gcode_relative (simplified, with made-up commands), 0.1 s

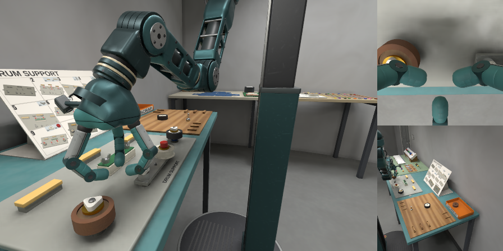R 164 499 67, 0 -1 -100, -41 -91 1, 32, tips 0 -25 137, 21 12 136, -21 12 136. Base. Camera -49 719 234, 33 -90 -28, -94 -34 -1

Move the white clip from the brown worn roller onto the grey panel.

G91 G1 X-0.1 Y14.5 Z1.9 A0.1 B0.1 C0.2 S31.9
